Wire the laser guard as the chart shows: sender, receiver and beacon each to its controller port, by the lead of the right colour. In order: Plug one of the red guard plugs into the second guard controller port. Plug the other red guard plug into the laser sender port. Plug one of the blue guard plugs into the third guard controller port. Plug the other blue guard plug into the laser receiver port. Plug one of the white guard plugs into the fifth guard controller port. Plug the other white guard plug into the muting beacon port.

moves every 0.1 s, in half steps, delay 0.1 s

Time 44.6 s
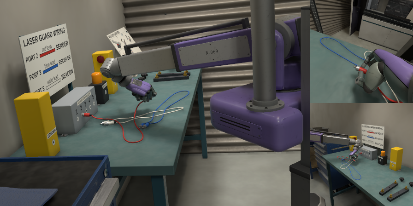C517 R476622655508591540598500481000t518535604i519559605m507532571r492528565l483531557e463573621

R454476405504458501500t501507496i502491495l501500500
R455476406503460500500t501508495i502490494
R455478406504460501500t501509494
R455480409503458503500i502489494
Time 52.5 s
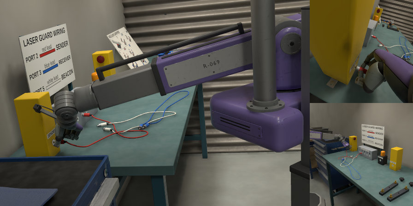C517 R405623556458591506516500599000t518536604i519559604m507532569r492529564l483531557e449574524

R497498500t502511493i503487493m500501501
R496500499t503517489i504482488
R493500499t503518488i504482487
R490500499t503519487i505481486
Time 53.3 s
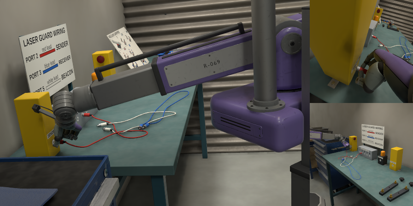C517 R404623556458591507516500599000t517536604i519558604m507533570r492529564l483531557e448574524

R486500501
R489500501
R489500501
hold
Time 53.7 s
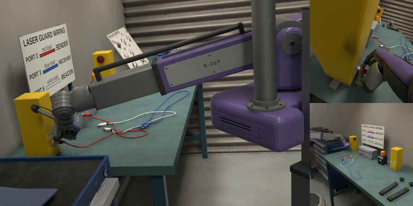C517 R403623557458591507516500599000t517537604i519558604m507533570r492529564l483531557e447574524

R496500499
R501500499
R503500497
hold
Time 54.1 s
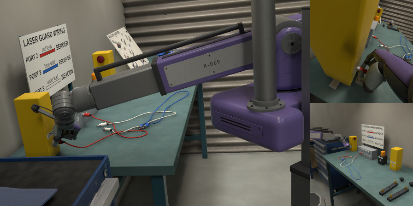C517 R403623557458590507516500599000t518536604i519558604m507533570r492529564l483531557e448574524

hold
hold
hold
R504498498t501519487i504481486
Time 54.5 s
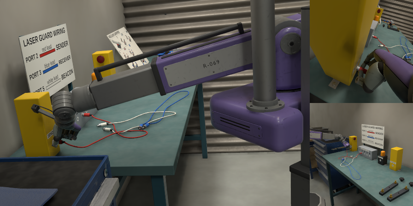C517 R403623557458591506516500599000t518536604i519558604m507533570r492529564l483531557e448574524

R508498497
hold
R508498497
hold
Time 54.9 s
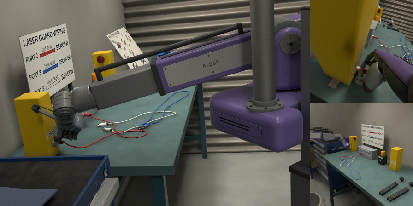C517 R403623557458591506515500599000t518536604i519558604m507533570r492529564l483531557e448574524

hold
R503496500
hold
hold
hold
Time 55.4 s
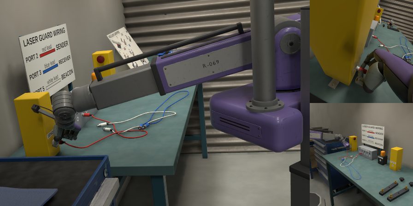C517 R403623557458591506515500599000t518536604i519558604m507533570r492529564l483531557e448574524

R503498500
hold
hold
hold
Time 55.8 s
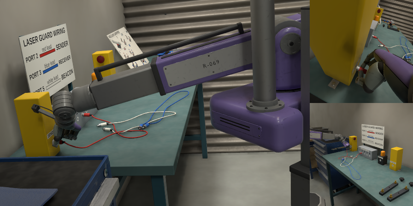C517 R403623557458591506515500599000t518536604i519558604m507533570r492529564l483531557e448574524

hold
hold
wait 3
Rt501511493i502489493
Rt500501499i500499499r500500499l501500500
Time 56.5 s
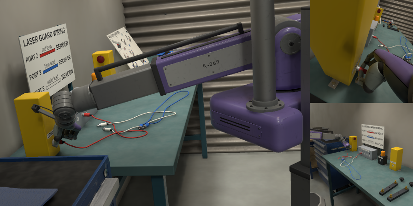C517 R403623557458591506515500599000t518536604i519558604m507533570r492529564l483531557e448574524

Rt500499500i500501500r500500501l500500501
Rr499500500l500500501
R501498501t500499500r500500499l500500501
Rt500498500i499500500r500500499l500500499
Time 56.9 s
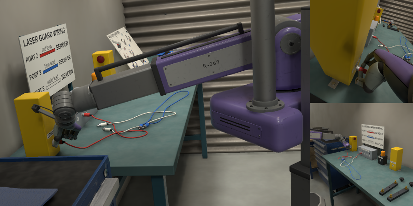C517 R403623557458591506515500599000t518535605i519560604m507533570r492529565l482531557e448574524

Rt499495499i499503500
Rt499492501i499507501m500501508r500501505l501499505
Rt500495500i499507501m500501506l500501509
Rt500499499i499503500m500502511l500501507
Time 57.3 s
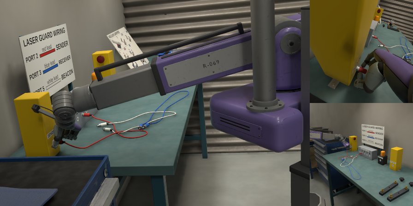C517 R403623557458591506515500599005t517529605i518565605m507533574r492529567l483530559e448574524

Rm499503509r499501508l500502509
Ri500499500m500501504r499501507
Rt500501500i500499500m500501503r499501506
Rm500501503
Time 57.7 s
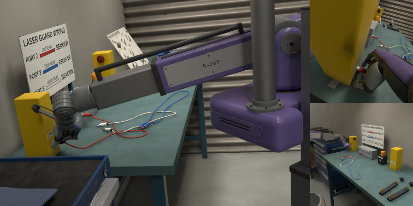C517 R403623557458591506515500599007t517529604i518567605m507535582r492531576l482531569e448574524

Rl500501502
Rm500501503r500500501
hold
hold
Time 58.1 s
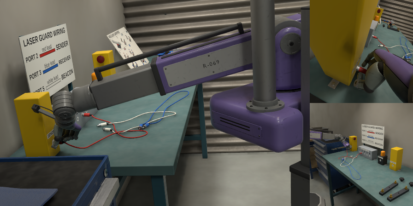C517 R403623557458591506515500599007t517530604i518566605m507536586r491531578l481532570e448574524

R508488497500498500500
R515476492500496500500
R528454490500492500500
R537438495500488500500t500498500i500502500
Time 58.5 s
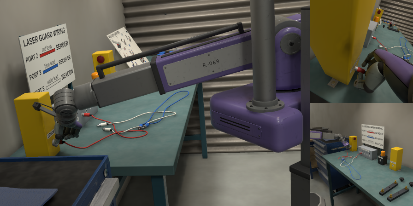C517 R405620556458591506514500599007t517530604i518566605m507536586r491531578l481532571e450572524

R553436513500478503500t500497500
R563446532500470506500
R568464553500464506500
R564478563499462507500
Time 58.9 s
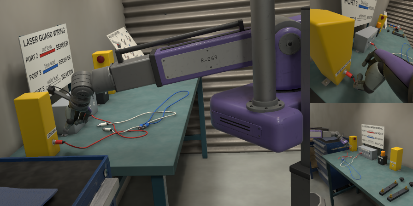C517 R415609559456590499498500600010t517527604i518568605m507536586r491531578l481532571e464563528

R565490572499460507500
R565492574498460509500
R565496574498460509500
R565498577499460507500
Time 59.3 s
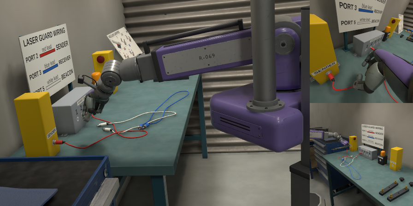C517 R427607572454588485471501596010t517527604i518568605m507536586r491531578l481532571e483561544

R566502576499462504500
R566506576499462504500
R568510571497460503500
R568510571500460503500
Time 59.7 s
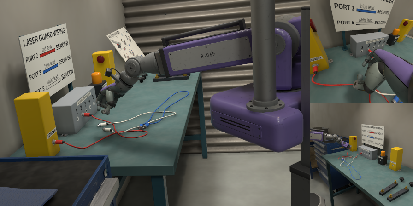C517 R440608586457586473447500585010t517527604i518568605m507536586r491531578l481532571e499562563

R569512567500458503500
R569516564500458500500
R570520563500458500500
R571524561501460499500
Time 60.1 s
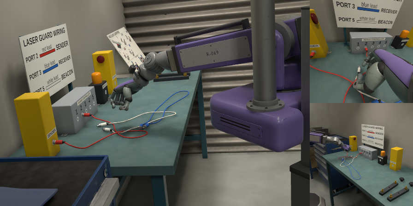C517 R453611599465585461426500567010t517527604i518568605m507536586r491531578l481532571e510565583

R570526557501460499500
R567528552503460497500
R562530545501460499500
R557534535501462499500
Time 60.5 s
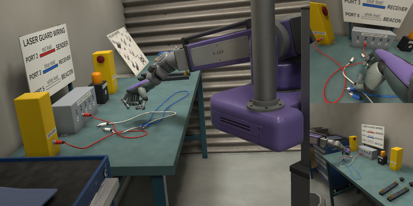C517 R467617610477586455411500545010t517527604i518568605m507536586r491531578l481532571e519569601

R544536520501468499500
R529534507501474499500
R514524494501484499500
R507516490501492499500
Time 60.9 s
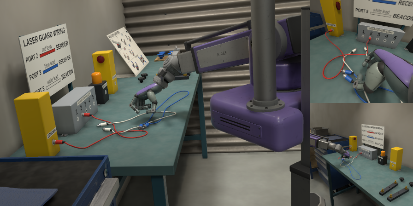C517 R475624613487586451403499526010t517527604i518568605m507536586r491531578l481532571e522575612

hold
hold
hold
hold
